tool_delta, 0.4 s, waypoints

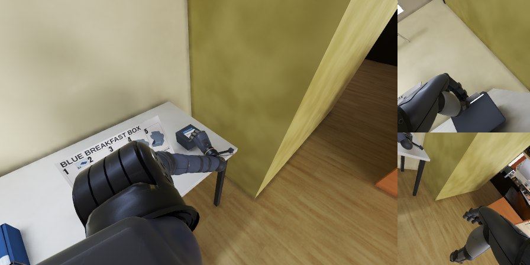R 489 460 -110, 4 100 2, 34 -4 94, 85, tips 15 -3 124, 21 97 126, 4 97 125, -13 97 122, -27 97 106. L -10 650 672, -45 50 74, 26 86 -43, 0, tips 16 -38 124, 20 -50 123, 5 -51 123, -12 -51 121, -28 -52 109. Base. Head 60 43. Camera 746, 0 68 73, 100 0 0

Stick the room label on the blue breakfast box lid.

R500499500500500500501t500500500i500500500m500500500l500502499 L500449474507500500500t501482493i500507497m500503500r500501500l500501500 B500500500
